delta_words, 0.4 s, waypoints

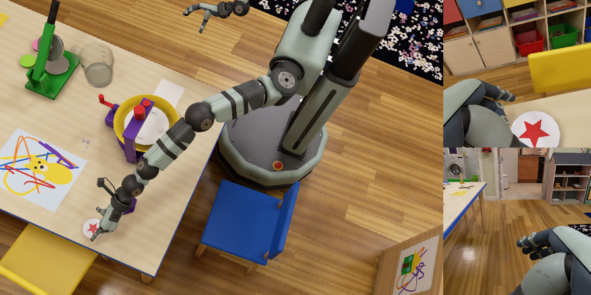R 95 1436 1207, -61 65 -46, -66 -9 74, 81, tips 13 -10 103, 18 89 104, 3 90 105, -11 90 102. L -197 1478 380, -57 82 4, 6 0 100, 61, tips 13 10 103, 13 -90 104, 5 -36 62, -9 -34 56. Camera 2059, 13 90 41, 99 -14 0

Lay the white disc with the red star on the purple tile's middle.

R right 0 tipaway 0 L left 6 down 12 near 5 close 7t500494501i500505501m500500500r500500500
